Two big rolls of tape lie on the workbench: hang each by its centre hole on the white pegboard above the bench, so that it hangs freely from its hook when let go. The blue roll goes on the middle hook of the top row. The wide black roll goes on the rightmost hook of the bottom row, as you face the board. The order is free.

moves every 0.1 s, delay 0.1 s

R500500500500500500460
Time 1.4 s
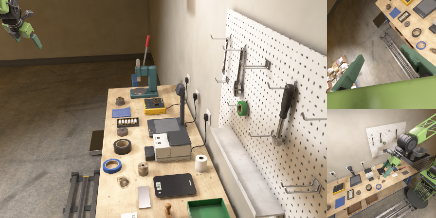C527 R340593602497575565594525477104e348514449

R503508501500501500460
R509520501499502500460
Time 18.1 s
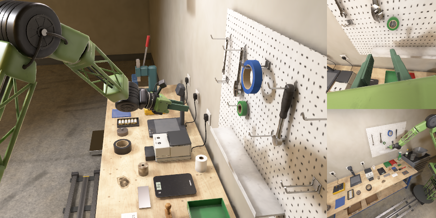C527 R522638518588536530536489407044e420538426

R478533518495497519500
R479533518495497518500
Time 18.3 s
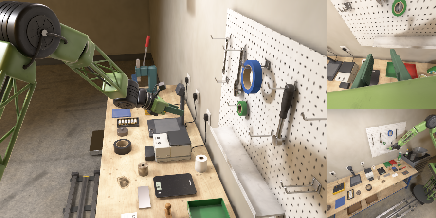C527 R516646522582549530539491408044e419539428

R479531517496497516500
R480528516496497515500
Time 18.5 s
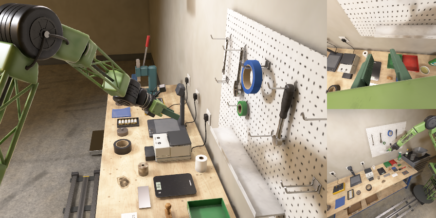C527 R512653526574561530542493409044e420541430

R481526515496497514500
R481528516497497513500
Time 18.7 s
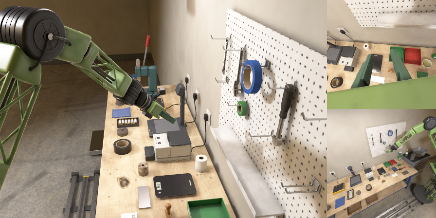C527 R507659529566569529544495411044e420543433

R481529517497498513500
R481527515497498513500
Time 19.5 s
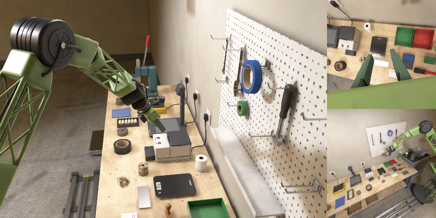C527 R496675539546585526549501413044e423550442

B502501502
B508506508
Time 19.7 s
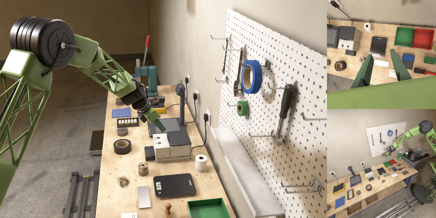C527 R496675539546585526549501413044e423550442

B517514519
B528522530
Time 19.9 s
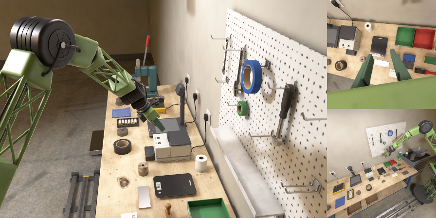C527 R495675541546585527550501413044e422550444

B538527539
R500501501 B546531546
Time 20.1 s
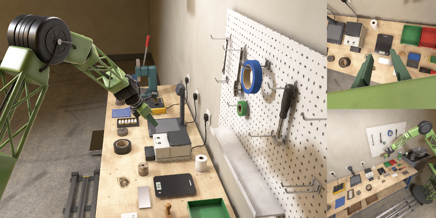C527 R484675554545585529553501415044e416550454

B551533551
B554532553
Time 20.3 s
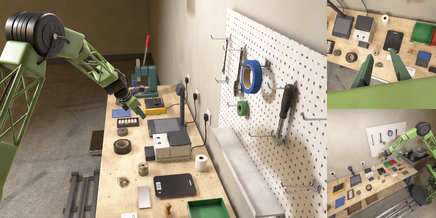C527 R468675574542585532559501419044e406550469

B554529552
B551525548
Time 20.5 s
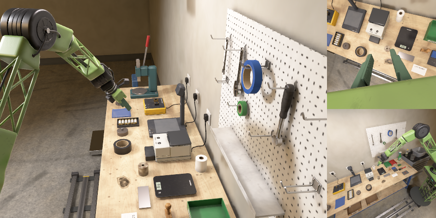C527 R447675596540585535565500424044e395550486

B545520542
B537515534
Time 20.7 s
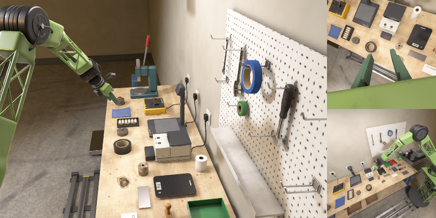C527 R428675615537585538571500429044e384550502

B526510524
B514505512
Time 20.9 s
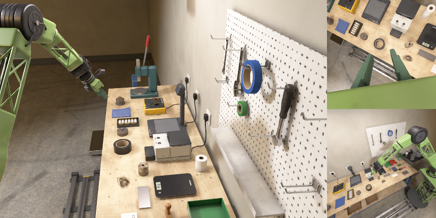C527 R414675628535585540574500433044e376550513

hold
hold
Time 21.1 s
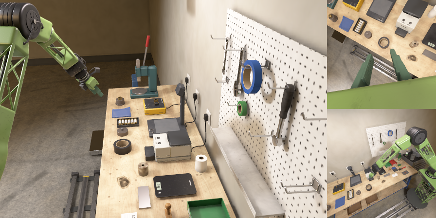C527 R408675633534585540576500435044e372550517

hold
hold
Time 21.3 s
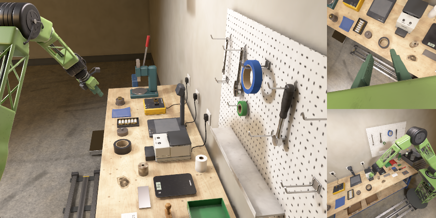C527 R409675632534585541576501435044e372550517

hold
hold
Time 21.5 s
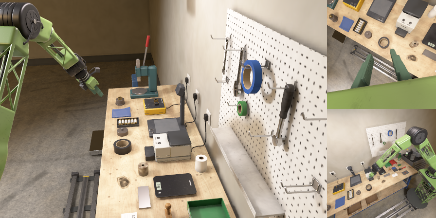C527 R408675632534585541576501435044e372550516

hold
hold
R501513505
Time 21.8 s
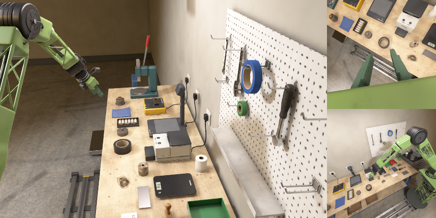C527 R408675632534585541576501435044e372550516

R502528511
R503542517
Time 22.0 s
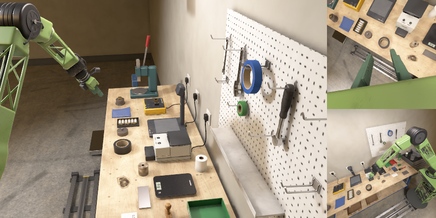C527 R408676633534585541576501435044e373551518

R504548519
R504551519
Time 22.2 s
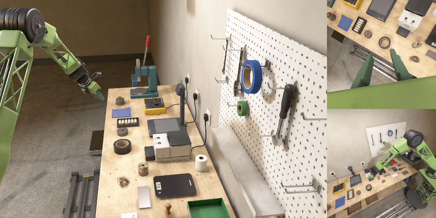C527 R409685637534585540576500435044e374557524

R504552520
R504552520
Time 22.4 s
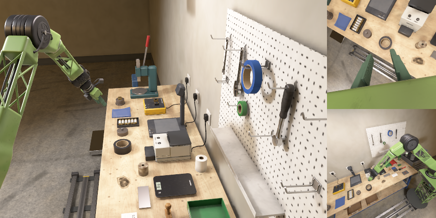C527 R410696641534585540576501435044e375565531

R504552519
R504552519
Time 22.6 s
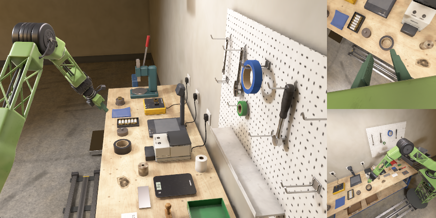C527 R411708645534585540576500435044e376573538

R505552519
R505552519
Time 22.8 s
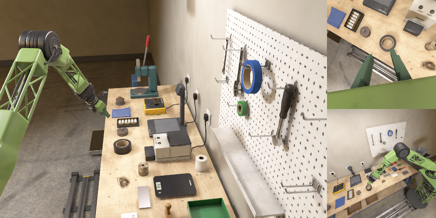C527 R412719649534585540576500435044e377582545

R505552518
R506552518
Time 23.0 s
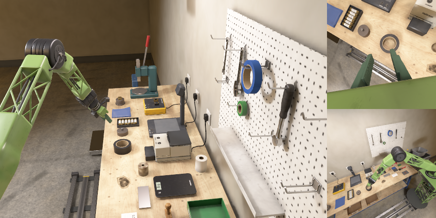C527 R413731654534585540576500435044e379592551

R506552517
R507551516500500499500
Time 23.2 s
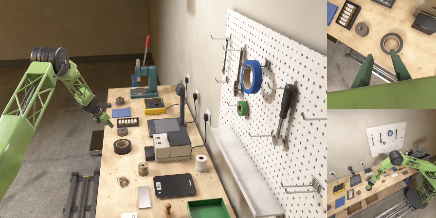C527 R414742657534585540576500435044e380602556

R507548515
R506541512
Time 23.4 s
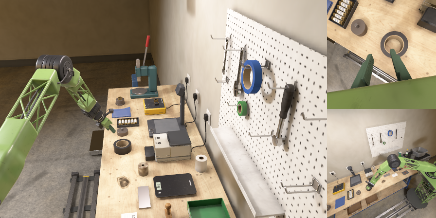C527 R415754661535585540576500435044e381612561

R505533509
R504523506
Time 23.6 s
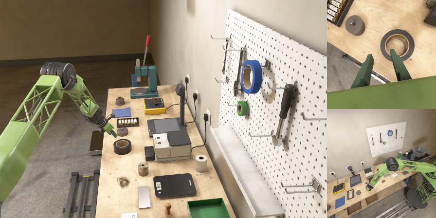C527 R417763664535585540576500435044e382621564

R503515504
R501507502
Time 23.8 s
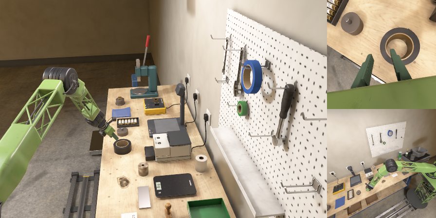C527 R417769665535585540576500435044e383627566

hold
hold
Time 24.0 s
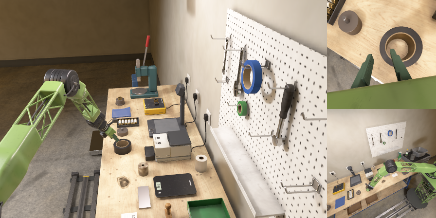C527 R418771666535585540576500435044e383629566

hold
R505507500500501500500
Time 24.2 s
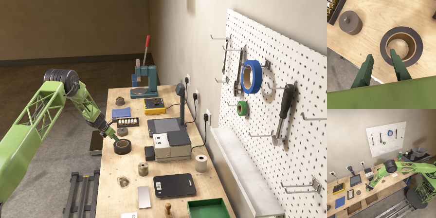C527 R418770666535585540576500435044e383629566

R509514501
R509518504
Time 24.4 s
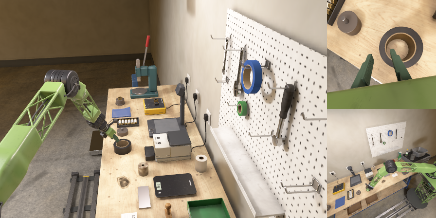C527 R419772666535585540575500434044e383629567

R507517506
R505512506
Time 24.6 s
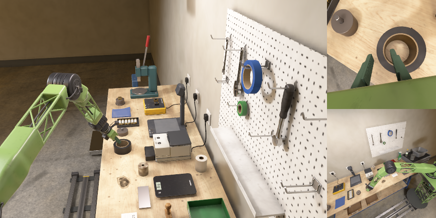C527 R421776667535585540575500434044e385633568

R504509504
R502504503
